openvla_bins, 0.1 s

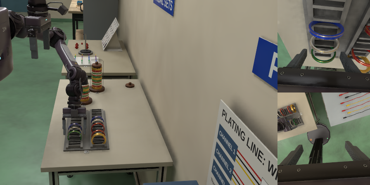R -340 -147 1103, -5 92 39, -6 38 -92, 110. L -316 195 1563, 1 100 -1, 99 -1 15, 86. Base. Camera 858, 5 -92 -39

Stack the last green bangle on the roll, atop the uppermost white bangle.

128 128 128 128 128 128 255 129 133 130 128 128 128 199 128 128 128
